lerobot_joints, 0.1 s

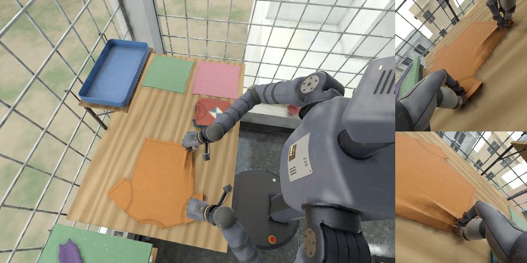R joints 31 30 -57 113 11 -83 59, 489 -95 16, 0 0 -100, 100 2 0, 0, tips 15 39 125, 21 51 126, 5 51 125, -13 47 122, -28 49 110. L joints -1 32 -29 131 9 -78 32, 403 159 16, 1 0 -100, -98 18 -1, 0, tips 14 -38 125, 20 -51 126, 4 -50 125, -12 -47 122, -27 -49 110. Torso joints 704. Base. Camera 364 259 934, 11 -44 -89, -98 -20 -2
{"right_j1.pos": 30.6, "right_j2.pos": 30.0, "right_j3.pos": -56.6, "right_j4.pos": 113.0, "right_j5.pos": 10.7, "right_j6.pos": -83.4, "right_j7.pos": 58.8, "right_grip.pos": 0, "right_thumb_x.pos": 14.6, "right_thumb_y.pos": 39.2, "right_thumb_z.pos": 125.1, "right_index_x.pos": 20.9, "right_index_y.pos": 51.3, "right_index_z.pos": 125.9, "right_middle_x.pos": 4.6, "right_middle_y.pos": 51.1, "right_middle_z.pos": 125.0, "right_ring_x.pos": -12.5, "right_ring_y.pos": 47.1, "right_ring_z.pos": 122.0, "right_little_x.pos": -27.8, "right_little_y.pos": 48.7, "right_little_z.pos": 109.6, "left_j1.pos": -1.1, "left_j2.pos": 32.3, "left_j3.pos": -28.5, "left_j4.pos": 130.5, "left_j5.pos": 9.4, "left_j6.pos": -78.2, "left_j7.pos": 32.1, "left_grip.pos": 0, "left_thumb_x.pos": 13.6, "left_thumb_y.pos": -38.0, "left_thumb_z.pos": 125.3, "left_index_x.pos": 20.1, "left_index_y.pos": -50.7, "left_index_z.pos": 125.7, "left_middle_x.pos": 4.4, "left_middle_y.pos": -50.2, "left_middle_z.pos": 125.3, "left_ring_x.pos": -12.5, "left_ring_y.pos": -46.6, "left_ring_z.pos": 122.0, "left_little_x.pos": -27.3, "left_little_y.pos": -49.0, "left_little_z.pos": 109.6, "t1.pos": 704.0, "forward.pos": 0.0, "left.pos": 0.0, "turn_left.pos": 0.0}

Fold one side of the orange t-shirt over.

{"right_j1.pos": 30.6, "right_j2.pos": 29.9, "right_j3.pos": -56.7, "right_j4.pos": 112.5, "right_j5.pos": 10.8, "right_j6.pos": -83.3, "right_j7.pos": 58.7, "right_grip.pos": 0, "right_thumb_x.pos": 19.8, "right_thumb_y.pos": 75.9, "right_thumb_z.pos": 106.4, "right_index_x.pos": 19.3, "right_index_y.pos": 30.5, "right_index_z.pos": 116.7, "right_middle_x.pos": 4.9, "right_middle_y.pos": 42.4, "right_middle_z.pos": 120.5, "right_ring_x.pos": -12.5, "right_ring_y.pos": 47.8, "right_ring_z.pos": 122.0, "right_little_x.pos": -27.8, "right_little_y.pos": 48.7, "right_little_z.pos": 109.6, "left_j1.pos": -1.1, "left_j2.pos": 32.3, "left_j3.pos": -28.6, "left_j4.pos": 130.1, "left_j5.pos": 9.4, "left_j6.pos": -78.0, "left_j7.pos": 32.1, "left_grip.pos": 0, "left_thumb_x.pos": 19.5, "left_thumb_y.pos": -76.0, "left_thumb_z.pos": 106.3, "left_index_x.pos": 18.8, "left_index_y.pos": -29.7, "left_index_z.pos": 115.7, "left_middle_x.pos": 5.0, "left_middle_y.pos": -41.6, "left_middle_z.pos": 120.7, "left_ring_x.pos": -12.5, "left_ring_y.pos": -47.3, "left_ring_z.pos": 121.9, "left_little_x.pos": -27.2, "left_little_y.pos": -49.4, "left_little_z.pos": 109.6, "t1.pos": 703.7, "forward.pos": 0.0, "left.pos": 0.0, "turn_left.pos": 0.0}
